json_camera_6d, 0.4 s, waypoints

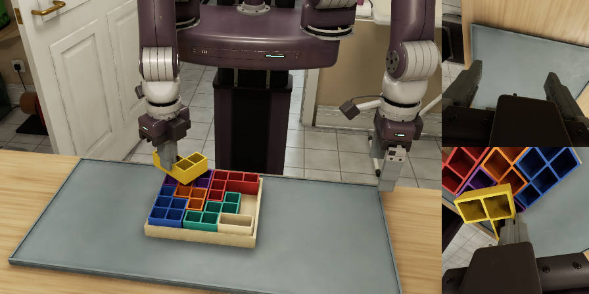R -110 32 904, 0 82 58, -68 42 -60, 2. L 311 41 833, 0 82 57, -15 56 -81, 94. Base. Camera 650, -1 -82 -57
{"right": {"position": [-0.110, 0.032, 0.904], "rotation": [0.733, 0.390, -0.557, -0.680, 0.423, -0.599], "gripper": 0.002}, "left": {"position": [0.311, 0.041, 0.833], "rotation": [0.989, 0.087, -0.116, -0.145, 0.564, -0.813], "gripper": 0.094}, "base": [0.000, 0.000, 0.000]}

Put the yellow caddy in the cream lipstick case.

{"right": {"position": [-0.060, 0.041, 0.892], "rotation": [0.998, 0.030, -0.049, -0.058, 0.572, -0.818], "gripper": 0.000}, "left": {"position": [0.311, 0.041, 0.833], "rotation": [0.989, 0.087, -0.116, -0.145, 0.564, -0.813], "gripper": 0.094}, "base": [0.000, 0.000, 0.000]}
